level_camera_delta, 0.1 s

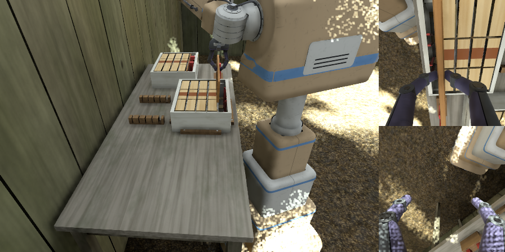R 579 493 1256, 0 100 0, -82 0 -58, 111, tips 0 -64 147, 0 63 147. L 122 471 1136, -1 100 0, -100 -1 8, 6, tips 0 11 145, 0 -12 146. Base. Camera 728, -2 58 81, 100 4 0

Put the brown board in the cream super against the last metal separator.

R500500500500500500499t500500500i500500500 L522499498500500499494t500480490i500530483 B500500500
